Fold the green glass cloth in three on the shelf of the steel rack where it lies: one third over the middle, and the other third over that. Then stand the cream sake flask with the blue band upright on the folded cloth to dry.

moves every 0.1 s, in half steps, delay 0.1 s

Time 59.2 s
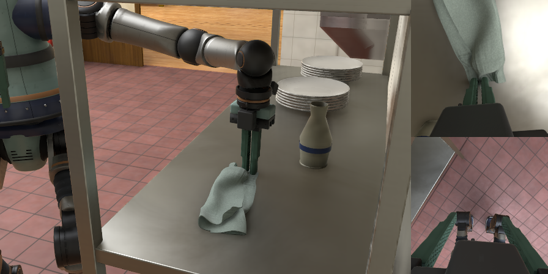C522 R397565446500600500402500480080e327519450 L523605460499600500411500545006e494553524

L500484500
L500466500
L501454502
L503454505
L504462509
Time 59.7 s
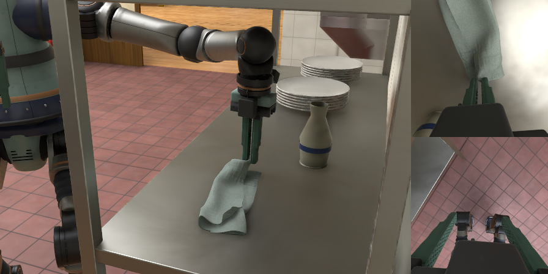C522 R397565446500600500402500480080e327519450 L524596460499600500411499545006e495550523

L503478508
hold
L500500500501500502500
hold
hold
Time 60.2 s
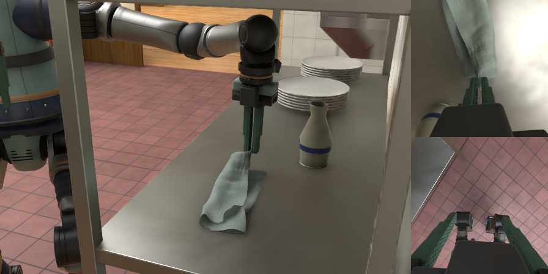C522 R397565446500600500402500480080e327519450 L524593461499600501411499545006e495549524

L503512498
L509522496
L511530495
L511530495499500498500
L509528496
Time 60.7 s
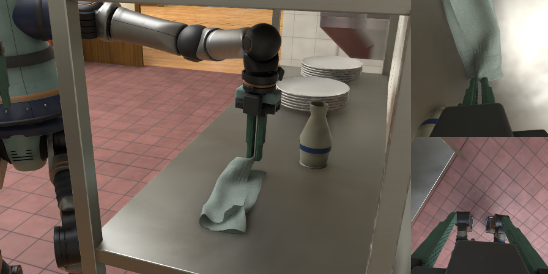C522 R397565446500600500402500480080e327519450 L526599460499600501411499545006e494550522

L508522497
L504512500
hold
L500500500
hold
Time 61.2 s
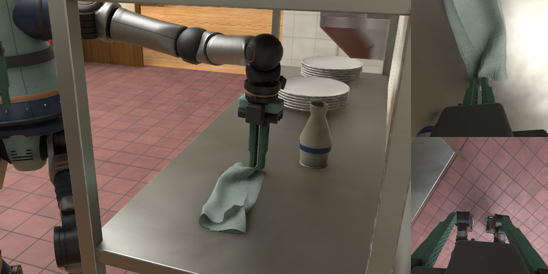C522 R397565446500600500402500480080e327519450 L527602460499600500411499545006e494551522

L500500500500500500540
L500500500500500500540
L500500500500500500540
L500500500500500500540
L500500500500500500540
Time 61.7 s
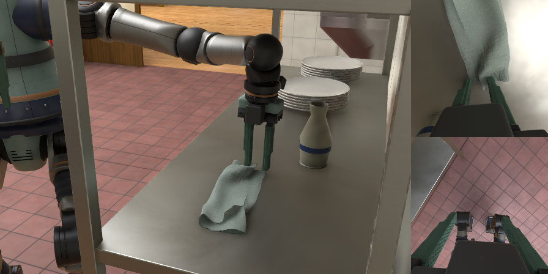C522 R397565446500600500402500480080e327519450 L527602460499600500411499545037e494551522

L500500500500500500533
hold
hold
hold
hold
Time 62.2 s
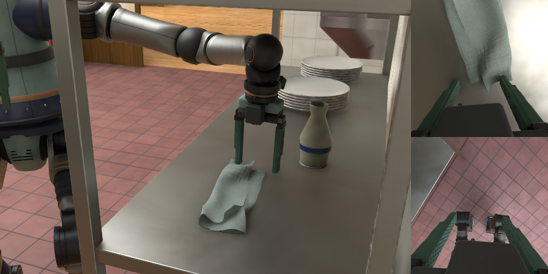C522 R397565446500600500402500480080e327519450 L527602460499600500411499545070e494551522

L500498500
L501488502
L499476503
L499464503
L499458506
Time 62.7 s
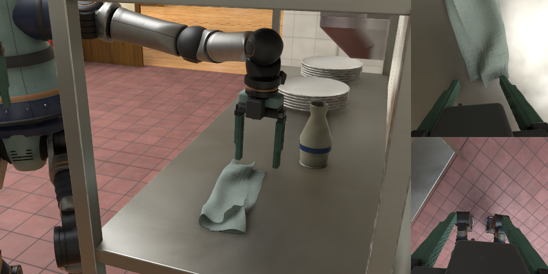C522 R397565446500600500402500480080e327519450 L527597461499600500411499545070e494550522

L500462504
L500468504
L499482503
hold
hold
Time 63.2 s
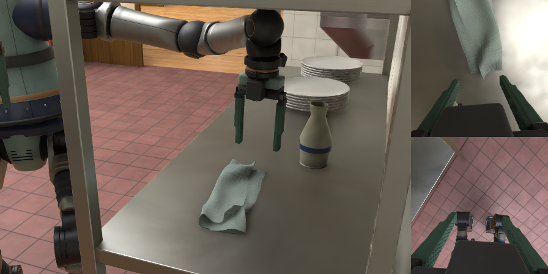C522 R397565446500600500402500480080e327519450 L527590462500600500411499545070e494548522

L501500502494494499500
L504498502489488498500
L506496506484480494500
L506496506481476493500
L507494507478472492500
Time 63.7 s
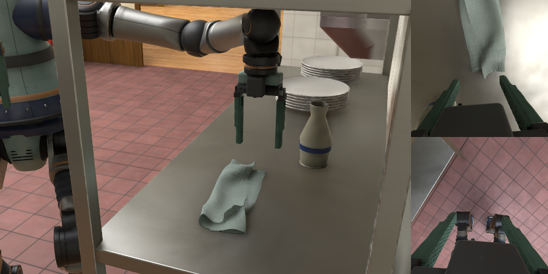C522 R397565446500600500402500480080e327519450 L528590462503600492406506535070e496548528

L509492506477472493500
L508490509476472492500
L508490509477472491500
L510490508478472492500
L510490505477474493500
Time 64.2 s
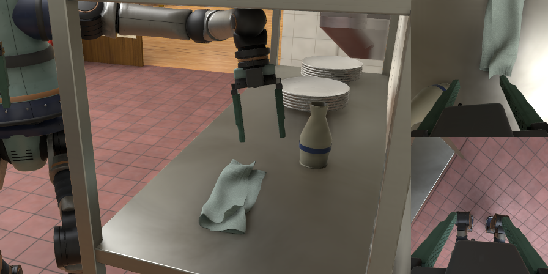C522 R397565446500600500402500480080e327519450 L529588464515595473402517507070e498543546

L510490508476474492500
L511490510476472492500
L510490508477472493500
L512490507478472492500e490464533
L513488509478472492500e490470528
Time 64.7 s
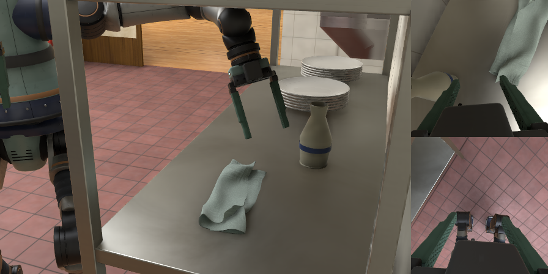C522 R397565446500600500402500480080e327519450 L532585467531585458406522475070e496528561

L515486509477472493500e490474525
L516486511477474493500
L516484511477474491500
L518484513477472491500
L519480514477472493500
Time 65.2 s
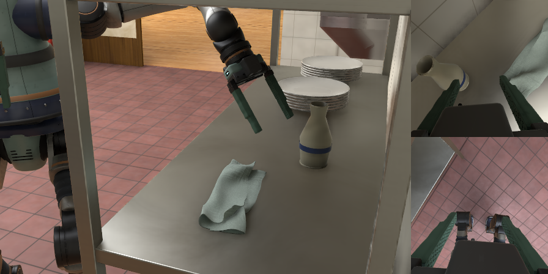C522 R397565446500600500402500480080e327519450 L536582470548573452417520448070e494522567

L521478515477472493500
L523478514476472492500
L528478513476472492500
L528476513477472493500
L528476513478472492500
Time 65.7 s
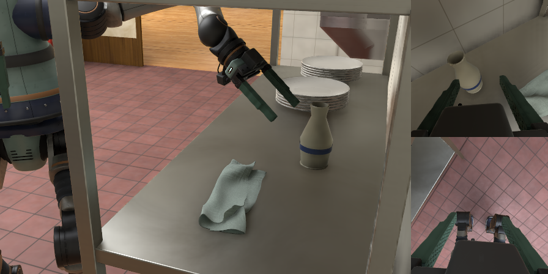C522 R397565446500600500402500480080e327519450 L543576474565559452435511425070e492521570

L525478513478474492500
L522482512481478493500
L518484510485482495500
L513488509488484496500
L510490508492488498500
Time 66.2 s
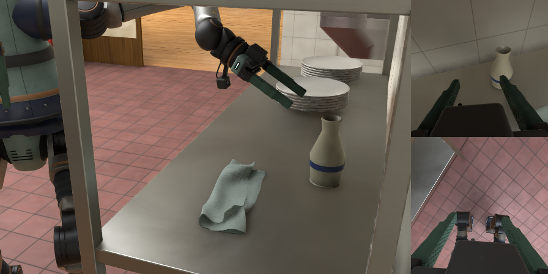C522 R397565446500600500402500480080e327519450 L548571477577548458451501413070e493523570

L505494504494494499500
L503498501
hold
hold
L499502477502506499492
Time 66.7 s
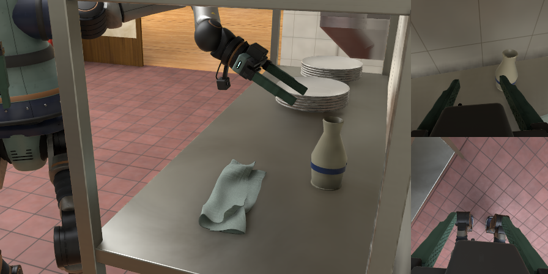C522 R397565446500600500402500480080e327519450 L549570477578547459453499412070e493523570

L498502449502512499500
L499506425501518502500
L505508411501522502500
L520520413500518500500
L535530425500510500500
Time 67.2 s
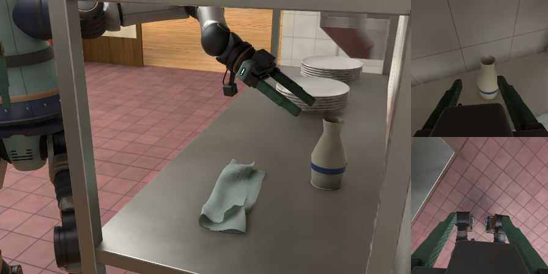C522 R397565446500600500402500480080e327519450 L549572460571547448441500419062e496530562

L543532444500506500500
L543530460
L537524472
L525518479
L513508491
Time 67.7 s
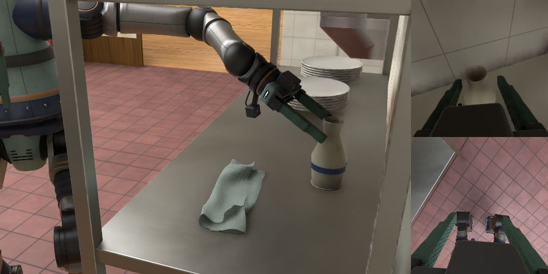C522 R397565446500600500402500480080e327519450 L560579447569547445438500421062e498542548

hold
hold
hold
L506500498500500500460
L511500498500500500460
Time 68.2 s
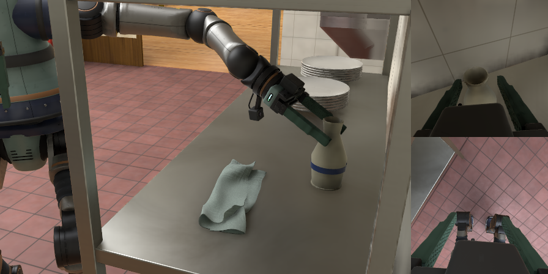C522 R397565446500600500402500480080e327519450 L561580446570547446438500421058e498544546

L506500498500500500460
L502500499500500500460
L500500500500500500460
hold
hold
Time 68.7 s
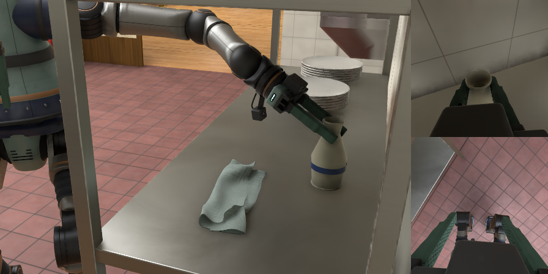C522 R397565446500600500402500480080e327519450 L562579446570547445438500421034e498544546

hold
hold
L500482500
L494462499
L472446490500504500500
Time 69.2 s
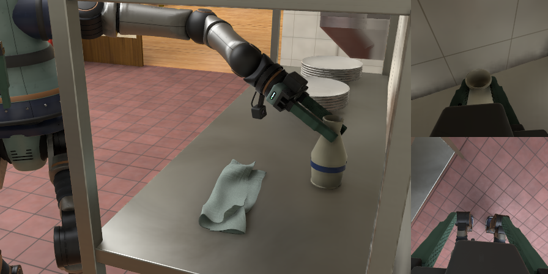C522 R397565446500600500402500480080e327519450 L562576446570547446438500421034e498543546

L447446480498508501500
L422462471500512500500
L409484466500514500500
L402494463500516500500
L402496463500516500500
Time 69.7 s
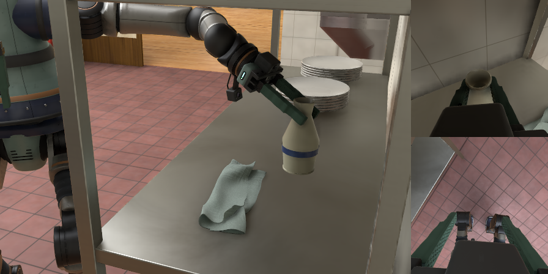C522 R397565446500600500402500480080e327519450 L541568439563547438430500429034e498542547

L405494463500514500500
L411496465500514500500
L421502470497512499500
L441512478497510499500
L465524487500506500500
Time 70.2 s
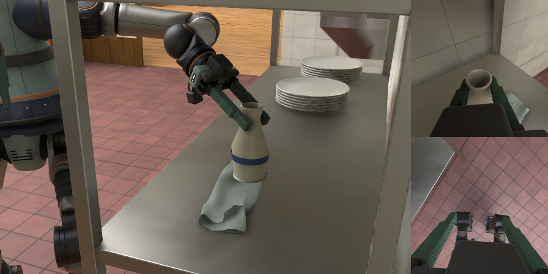C522 R397565446500600500402500480080e327519450 L519569431556546431422500437034e498546542

L481528493
L494518499
hold
hold
L500498500
